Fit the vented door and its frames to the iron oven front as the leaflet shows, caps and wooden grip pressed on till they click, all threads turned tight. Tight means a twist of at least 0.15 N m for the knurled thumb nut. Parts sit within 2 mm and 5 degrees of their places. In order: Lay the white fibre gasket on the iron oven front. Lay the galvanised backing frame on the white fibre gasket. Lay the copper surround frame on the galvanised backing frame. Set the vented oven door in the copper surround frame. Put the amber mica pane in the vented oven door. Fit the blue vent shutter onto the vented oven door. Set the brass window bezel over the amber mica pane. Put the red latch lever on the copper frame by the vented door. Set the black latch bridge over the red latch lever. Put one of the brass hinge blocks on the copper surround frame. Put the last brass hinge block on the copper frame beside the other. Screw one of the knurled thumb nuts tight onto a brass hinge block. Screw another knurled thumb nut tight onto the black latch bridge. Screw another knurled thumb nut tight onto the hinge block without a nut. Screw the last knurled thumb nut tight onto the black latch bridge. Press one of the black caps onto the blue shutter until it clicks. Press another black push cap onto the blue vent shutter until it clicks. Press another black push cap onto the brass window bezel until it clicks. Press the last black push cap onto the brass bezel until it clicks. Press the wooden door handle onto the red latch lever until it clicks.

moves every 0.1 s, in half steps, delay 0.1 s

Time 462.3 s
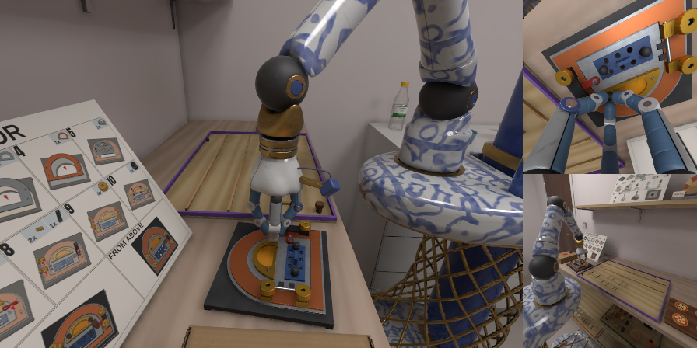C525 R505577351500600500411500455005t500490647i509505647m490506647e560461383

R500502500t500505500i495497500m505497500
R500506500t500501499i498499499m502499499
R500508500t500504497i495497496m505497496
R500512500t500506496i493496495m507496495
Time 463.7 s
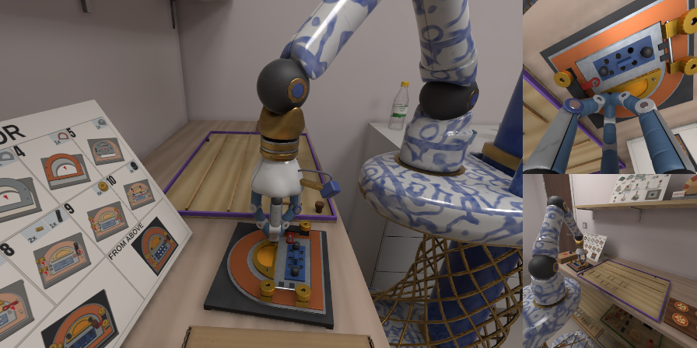C525 R505578351500600500411500455000t500493646i507504646m493504646e560461383

R500484500t500499500i501500500m499500500
R500478500t500497500i503501500m497502500e512490498
R500480502t500491500i508504500m492505500
R502488502t500491500i507504500
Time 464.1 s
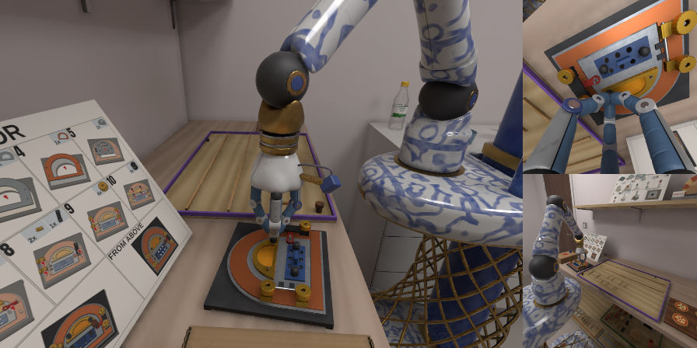C525 R505574351500600500411500455003t500491646i508505646m491505646e562459383

hold
R500498500
Ri502501500
R498498502t500497500i503502500m498501500
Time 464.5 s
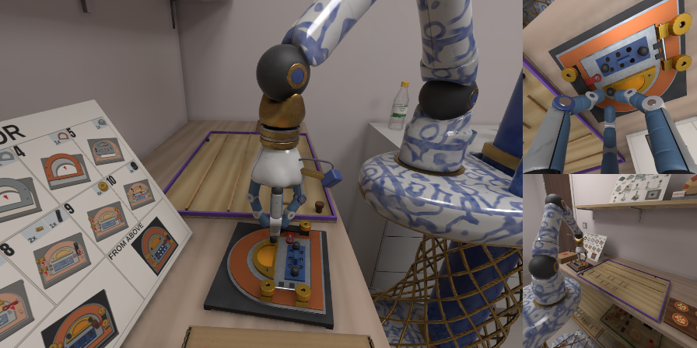C525 R505573351500600500411500455019t500482646i515508646m485509646e562459383

R494490517500498502500
R487482536501496504500
R477484566501494506500
R468492589501492510500
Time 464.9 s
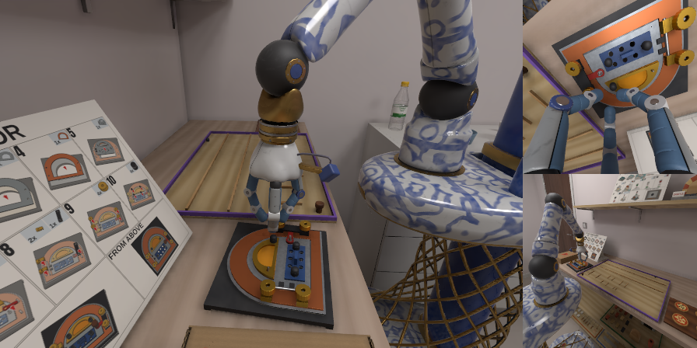C525 R503571356498600500412498453024t500480646i517510646m483510646e563457387

R459498613502490512500
R455500626502488514500
R454500630502488514500
R454500630502488516500
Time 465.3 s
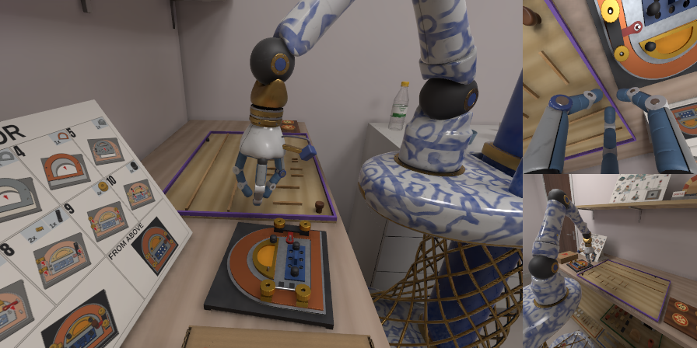C525 R494570380489599500416491446024t500480646i517510646m483510646e562454398

R452498630504488516500
R454498630504488516500
R452500630504488516500
R452500630504488516500
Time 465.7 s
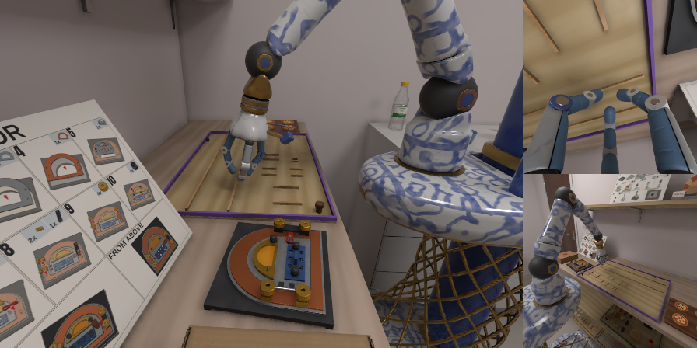C525 R483570407478598500422483439024t500480646i517510646m483510646e559454410

R453500628506488515500
R454500630506488515500
R453498628506488515500
R452498632506488515500
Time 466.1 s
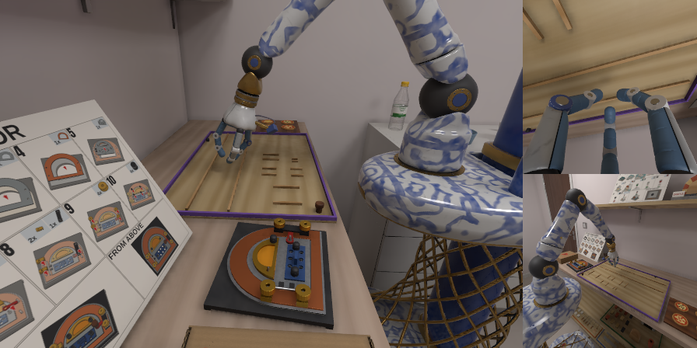C525 R473570434468595501430477432024t500480646i517510646m483510646e555458425

R452498632506490515500
R452500630506490515500
R451500628506490515500
R451500628506488515500
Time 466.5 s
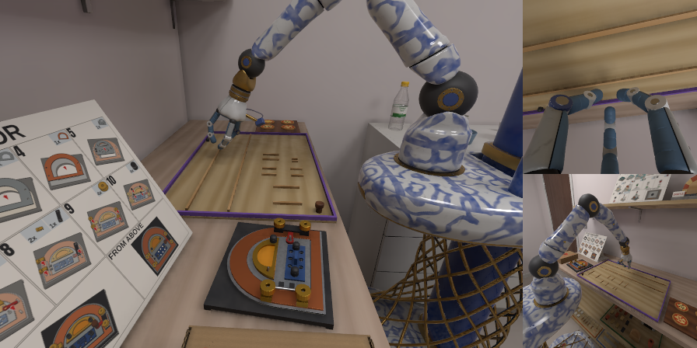C525 R462570461458591501439473426024t500480646i517510646m483510646e552465443

R451498628506488515500
R451498628506490515500
R451500628506490515500
R453502624508490515500
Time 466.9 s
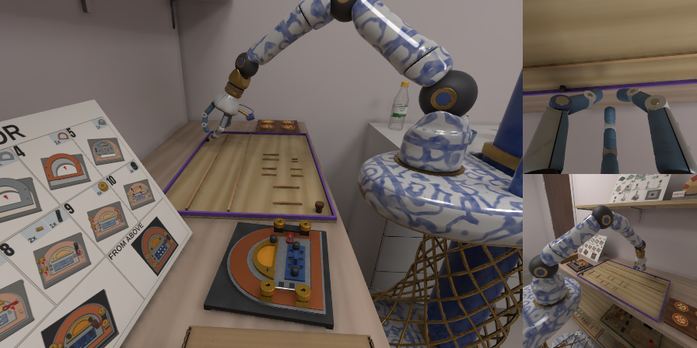C525 R452570488449586501448470420024t500480646i517510646m483510646e551479460

R457512611508492515500
R464522588506494513500
R477532552
R489534522503498504500
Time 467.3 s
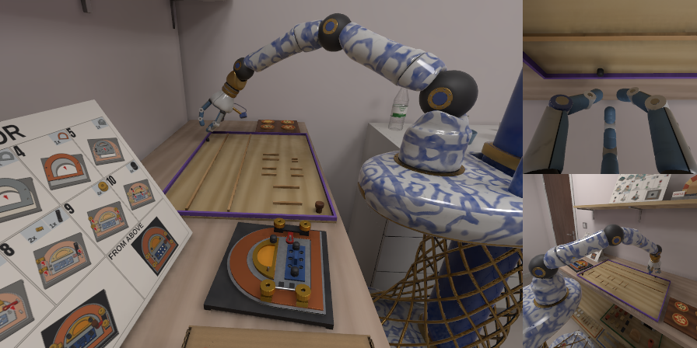C525 R444573510442581501455469416024t500480646i517510646m483510646e548496470

R494524501
hold
hold
hold
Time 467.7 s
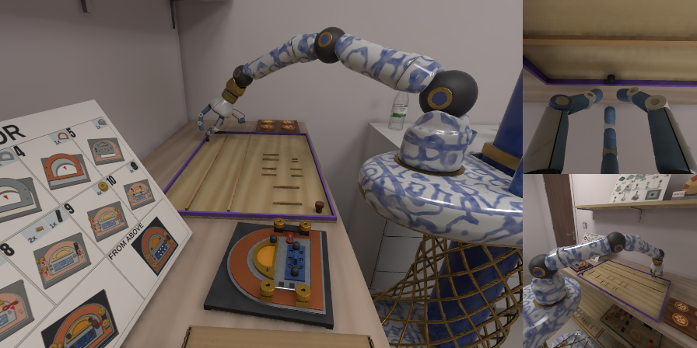C525 R443577511441581502456469416024t500480646i517510646m483510646e547499471

hold
hold
R504512497498502500500
R506522497
R504528497
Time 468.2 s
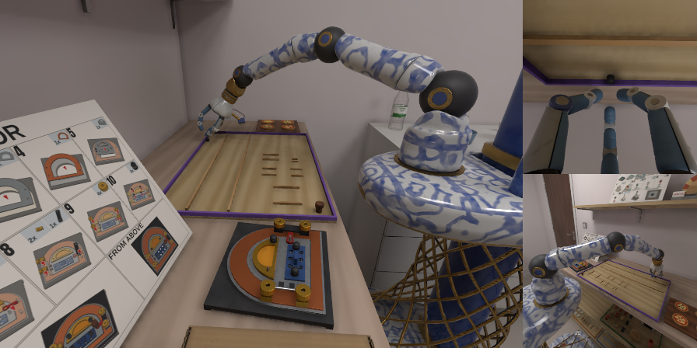C525 R444579510441581502455469416024t500480646i517510646m483510646e548499471

R500524498
R500520500
R500514500
hold
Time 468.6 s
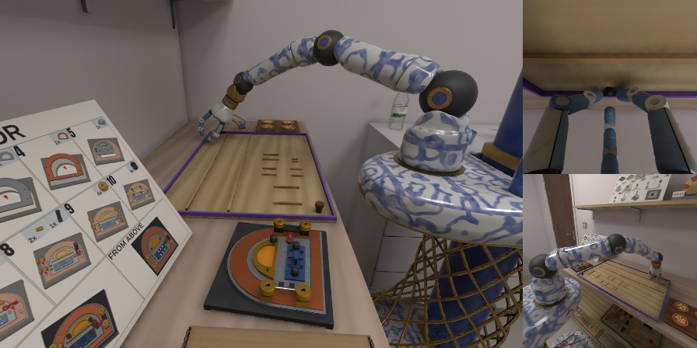C525 R444583510441581502455469416024t500480646i517510646m483510646e547501472

hold
R498502500t500501500i498499500m502499500
R496502501i498499499
R494502501t500503499i495497498m505497498
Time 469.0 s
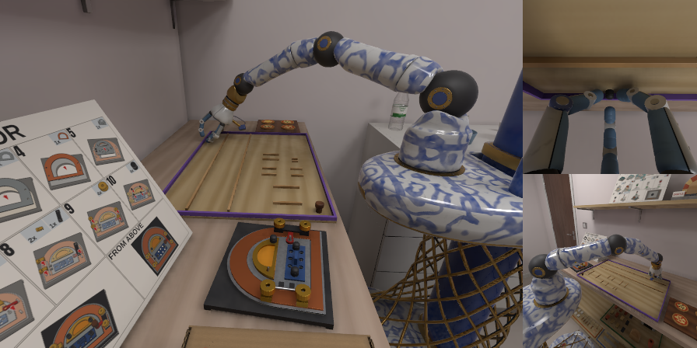C525 R444584510441581502455469416022t500481646i517510646m484510646e547501472

Rt500503499i495497498m505497498
R498502500
Rt500501500m501499500
hold
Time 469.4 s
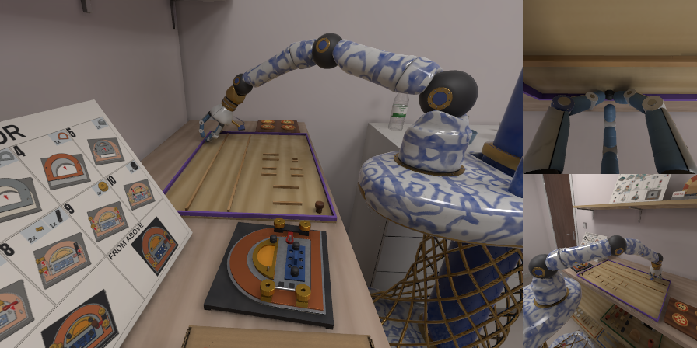C525 R443584510441581502455469416013t500484645i512507645m488507644e546503471

hold
Ri500499500
R500500500
hold
